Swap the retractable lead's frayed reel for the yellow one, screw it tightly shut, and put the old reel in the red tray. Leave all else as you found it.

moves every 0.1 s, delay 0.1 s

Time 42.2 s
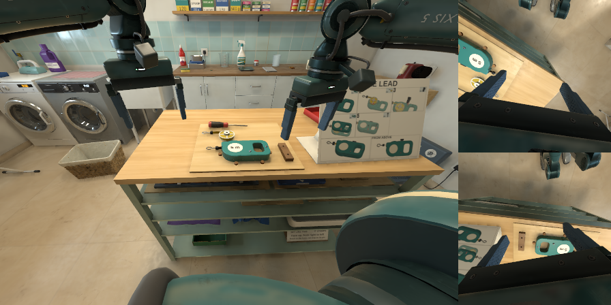C538 R546551331500600500407500462110e606502288 L455543334500600500407500462110e415502272

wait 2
R502500501500502501500
R504499502500505502500
R506499503500507503500
R509499504500510504500e508507494
R511500504500513505500e509508492
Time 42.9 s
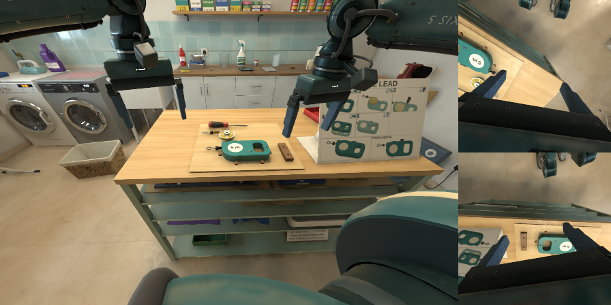C538 R548550332496600500405497470110e608504287 L455543334500600500407500462110e415502272

R512500505500515506500e511511491
R513501506499517507500e513516492
R514502507498519508500e513520493
R513504507497520509500e514523493
R512506507497521510500e513525494
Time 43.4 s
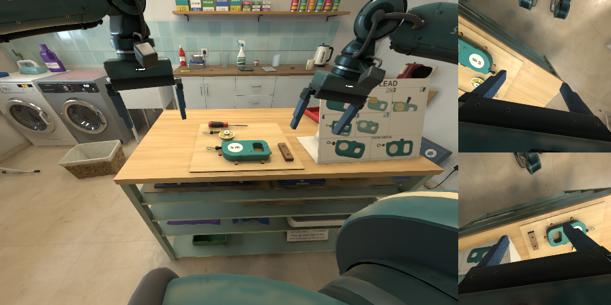C538 R555551335483599502401483501110e614511283 L455543334500600500407500462110e415502272

R510507508495522511500e512527495
R506509508493521512500e509530500
R501511509492520512500e507532503
R497512510491520512500e504532506
R492513510490519512500e501532510
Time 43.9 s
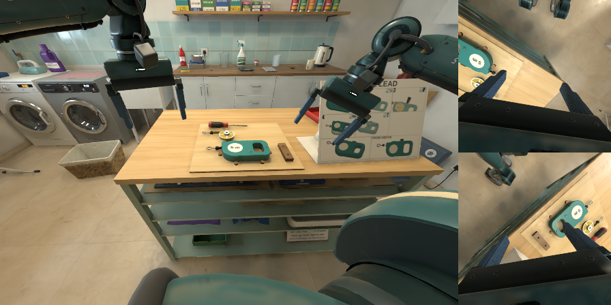C538 R558556340462592501416465541110e620527281 L455544334500600500407500462110e415502272

R486512510488517511500e497532514
R479511511487515510500e494531519
R474510511487513508500e489526522 Le500498500
R470507510487512507500e486521525
R466503509487510505500e483516527
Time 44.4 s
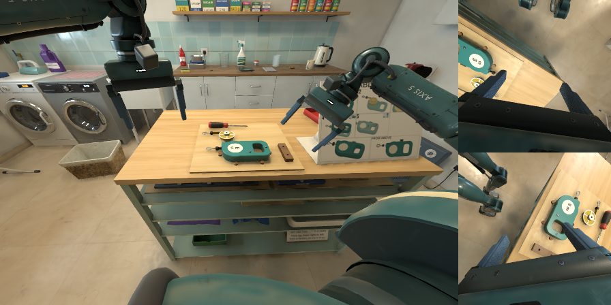C538 R545562346444582493442466573110e616546293 L455544334500600500407500462110e415502272

R463502508487509503500e480512528
R461499507489508501500e478507528
R461497505490507499500e477502527
R461494504491506497500e476494527
R463492503492506496500e475492525
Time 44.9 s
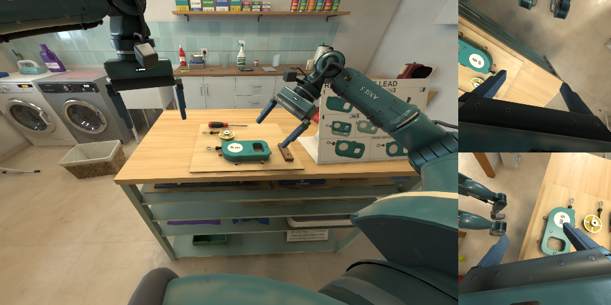C538 R527561350441580485452481586110e606550306 L455544334500600500407500462110e415502272

R465491501494506495500e476489522
R468492500495505494500e478484519
R472492500497505493500e479483517
R475491500498506493500e479483513
R478491499499506493500e483483510
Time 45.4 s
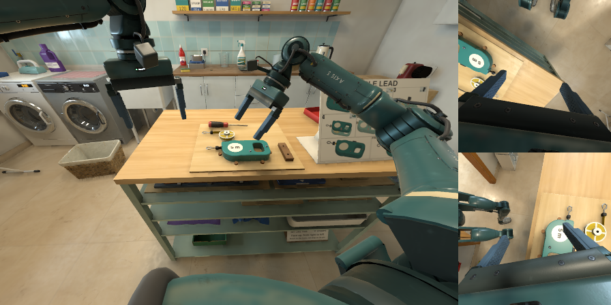C538 R509556350449585483460495592110e593542317 L455543334500600500407500462110e415502272

R482492499499505494500e485483508
R485493500500505494500e487485506
R488494500501504495500e488487505
R491495499501503496500e491489503
R494496500500503497500e495491501
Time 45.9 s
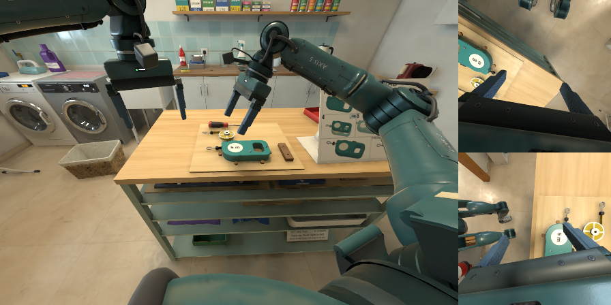C538 R501552350458590487469500595110e584534322 L455544334500600500407500462110e415502272

R496497500
hold
hold
hold
B504498496
B514493487
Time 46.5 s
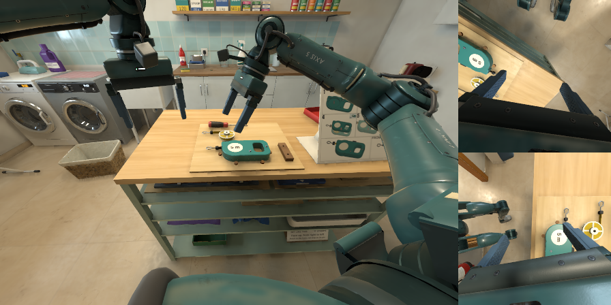C538 R499551350459590487471500596110e583531323 L455543334500600500407500462110e415502273

B527486476
R501502503500500500500 B539480465
B548475458
R500501501 B551473454
B551473454
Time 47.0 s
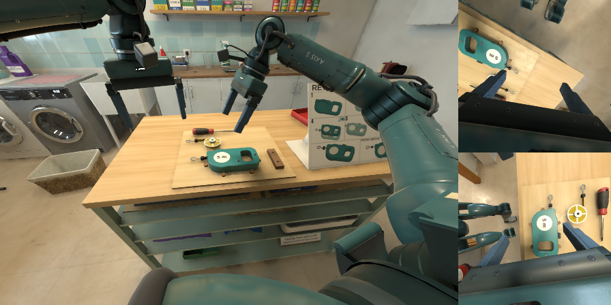C538 R499551350459591488471500596110e583531323 L455543334500600500407500462110e415502272

B546476458
B538480465
B527486475
B514493487
hold
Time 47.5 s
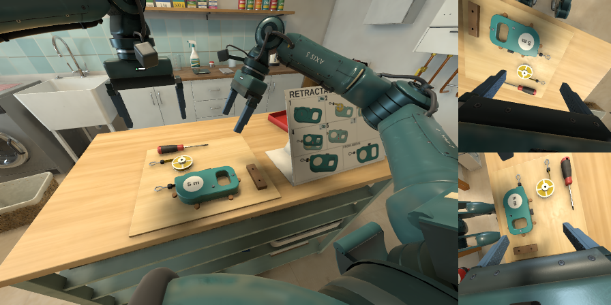C539 R499552350459590487471500596110e582531322 L455543334500600500407500462110e415502271

hold
hold
hold
hold
hold
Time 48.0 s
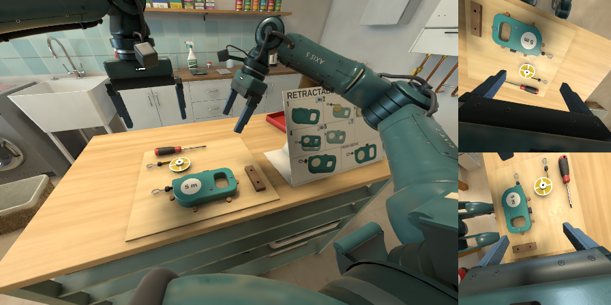C538 R499552350459591488471500596110e582531323 L455543334500600500407500462110e415502272

R499500500500500500460 L500500500500500500460
R492503503500500500460 L499498498501500497460
R484507507500500500460 L499496496502501494460
R474512511501500500460 L497493494503501490462
R466515514501500500460 L497491493504502488500
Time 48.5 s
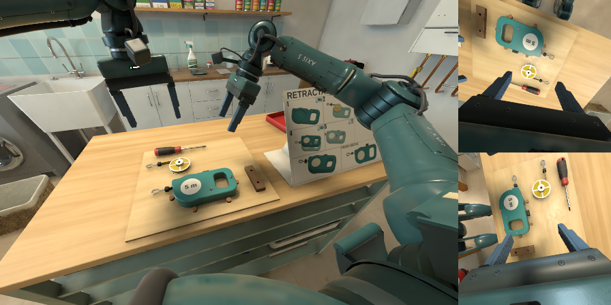C538 R494553352459591488471500596087e579531324 L455542333506600502407507463084e412502271

R461517516501500500460 L497489491505502486500
R458518517502500500500 L497488490506502484500
R457519518 L496488490506502484500
R457519518502501501500 L496487490505502484500
R457519518 L496487491505502484500
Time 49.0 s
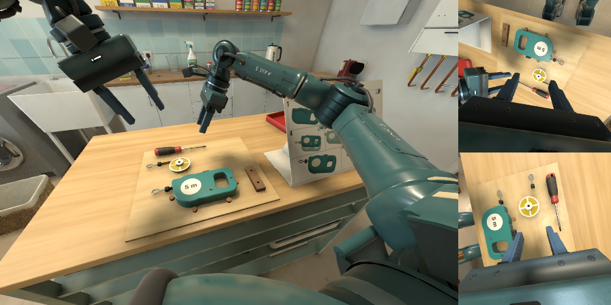C538 R472563361459591489471498596042e560533330 L453536328534593512412535469060e397506262

R457518518 L496487490505502484500
R457519517502500500500 L496487490505502484500e477513481
R459520517 L496487490505502484500
R469525513 L497487491505502485500
R480530509501501501500 L497489492505501487500
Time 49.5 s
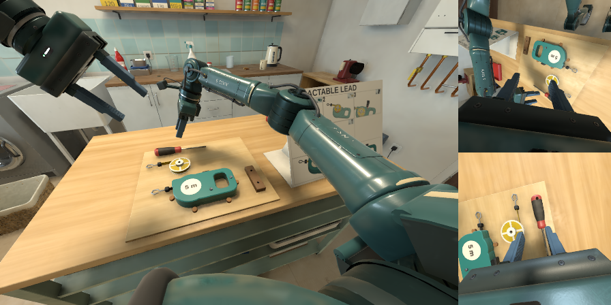C538 R450573371459591491471496596042e533536329 L451529322560578518426563477060e384513253

R490527505 L498492494503501491500
R497520502501500500500 L499494496502501494500
R500512501 L499497498
R501508500 L499499499500500499500
R501504500
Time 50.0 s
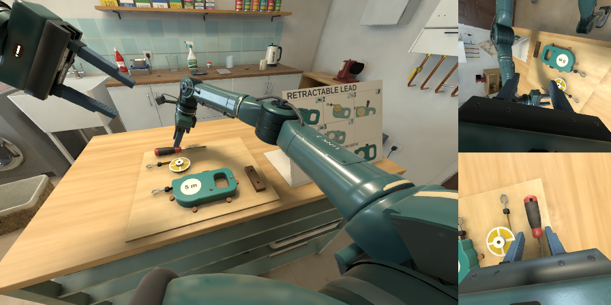C538 R446584372459591492471495596042e525541328 L450526320570568521434573481060e378518248

hold
hold
R499500500
hold
R499503501
R499510503500500501500
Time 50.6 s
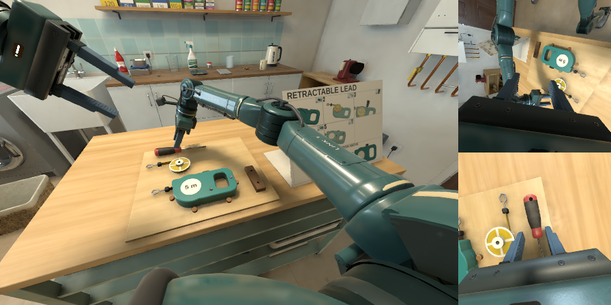C538 R446585372459591492471495596042e526542328 L450525320570568521434573481060e378518248

R499515503
R499517501
R499516500
R499514500
R500510500
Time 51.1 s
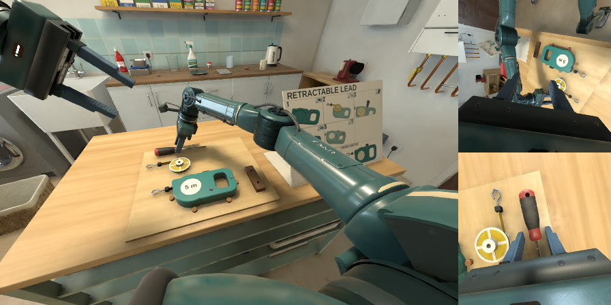C538 R445592373458590492472495596042e525546327 L450525320570568521434573481060e378518248

R500505500
hold
hold
hold
R500500500500500500460
R500500500500500500460
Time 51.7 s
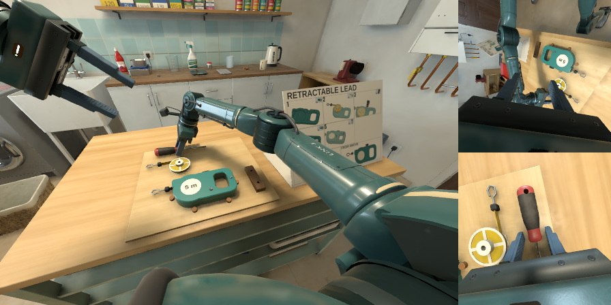C538 R445595373458590492471495596041e524547327 L450525320570568521434573481060e378518248

R500500500500500500463
hold
hold
hold
R500495500
R500486500
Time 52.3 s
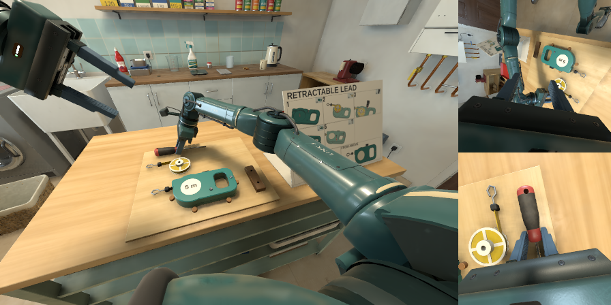C538 R445595373458590492471495596026e524547327 L450525320570568521434573481060e378518248

R500474500
R500466500
R501463498500500501500
R503465494499500502500
R508469489498500505500
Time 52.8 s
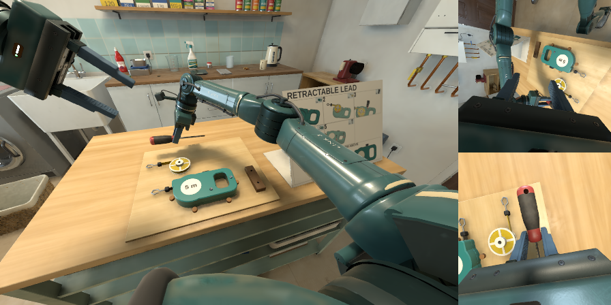C538 R446580373457590493472494596026e525540328 L450525320570568521434573481060e378518248

R514472481497500509500
R520476472496500512500
R524480465495500515500
R526482461495500516500e565513499
R528483460494500517500e563515493
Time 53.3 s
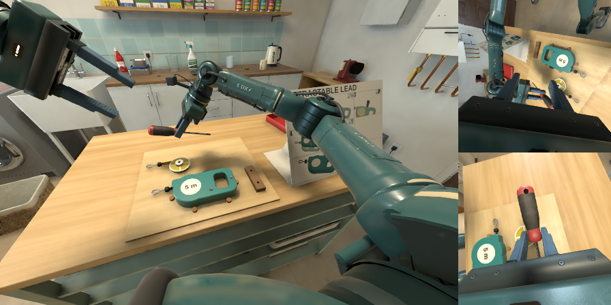C538 R457565356437577488473494596026e557542331 L450525320570568521434573481060e378518248

R528483460494500517500e559516488 L503503501
R528483461494500517500e554515484 L509508502
R527483461494499516500 L513513503
R526483463495499516500 L514514503
R522486469496500513500 L513513503500500499500
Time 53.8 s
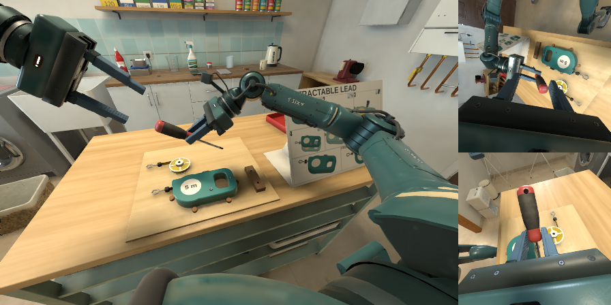C538 R470558337419555481475495597026e581548324 L454529321570569521434573481060e379519250

R516490478497500509500 L511510503
R510494486498500506500 L508508503
R506497492498500504500 L505506502
R503498496 L504504501
R501499498500499501500
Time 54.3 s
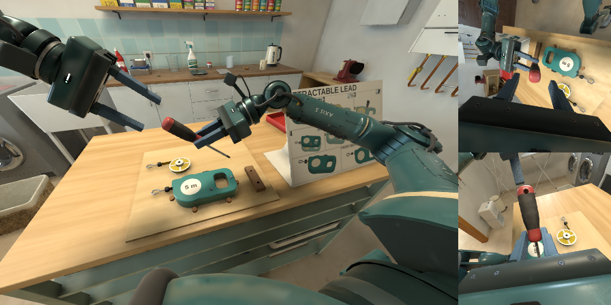C538 R477554328412543479476496597026e594551316 L459534322570568521435573481060e380521252

hold
hold
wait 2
L505506503500501500500
R500499500 L511512506499501499490
L517517508499501499500e507503511
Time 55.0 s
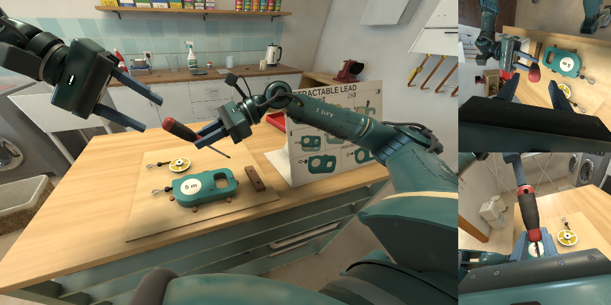C538 R477554327412543479475496597026e594551316 L461536323571568520435574481060e381522254

L519519509e508502512
L520520507500501500500
L520520506
L518517504
L514513503
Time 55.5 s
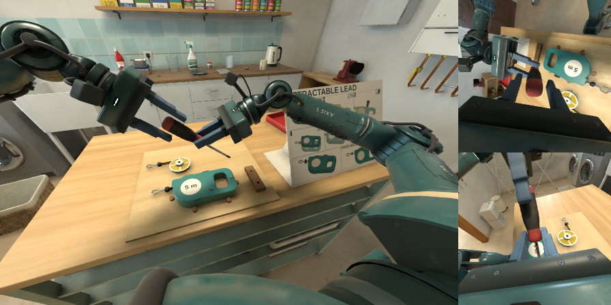C538 R477553327412543479475496597026e594551316 L471546327572567518435574481050e385524261

L509508502
L504505502
L502502501
hold
L501500500
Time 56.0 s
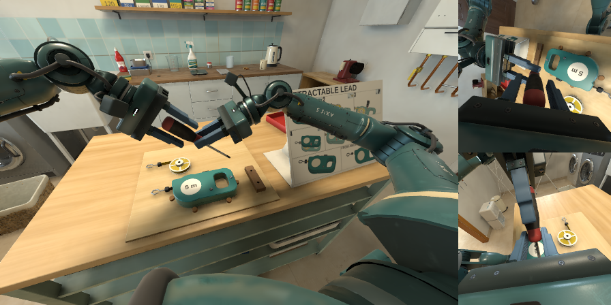C538 R477553327412543479475496597026e594551316 L475550328572567518435574481050e386525262

hold
hold
hold
L500500500500499500490
L500500501500499500460
L499500501500499500460
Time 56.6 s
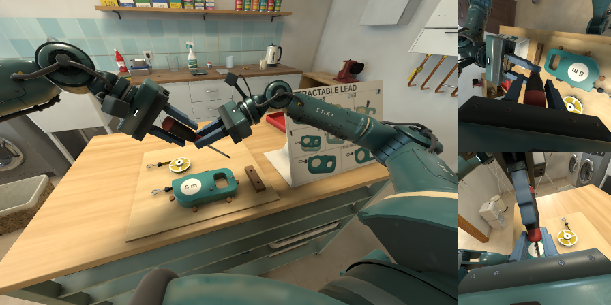C538 R477553327412543479475496597026e594551316 L475550328571567519435574481039e386525262

L500500500500500500466
L500500500
hold
hold
R500500500500500500524
hold
